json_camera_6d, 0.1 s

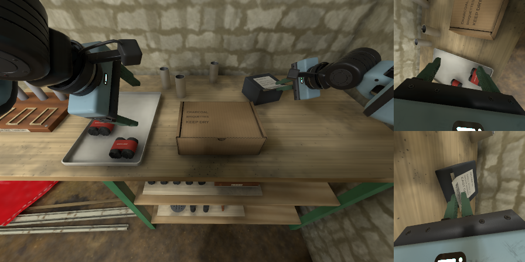R 301 -164 544, -24 -11 96, -20 -97 -16, 10. L -144 -65 339, 18 14 97, 0 99 -14, 85. Base. Head 3 46. Camera 1197, 0 -69 -72
{"right": {"position": [0.301, -0.164, 0.544], "rotation": [-0.951, 0.227, -0.208, -0.196, -0.967, -0.163], "gripper": 0.010}, "left": {"position": [-0.144, -0.065, 0.339], "rotation": [0.984, -0.025, -0.175, 0.000, 0.990, -0.138], "gripper": 0.085}, "base": [0.000, 0.000, 0.000], "head": [0.052, 0.811]}

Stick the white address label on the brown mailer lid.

{"right": {"position": [0.301, -0.166, 0.542], "rotation": [-0.951, 0.228, -0.207, -0.197, -0.967, -0.163], "gripper": 0.000}, "left": {"position": [-0.144, -0.065, 0.339], "rotation": [0.984, -0.025, -0.175, 0.001, 0.990, -0.138], "gripper": 0.085}, "base": [0.000, 0.000, 0.000], "head": [0.053, 0.812]}
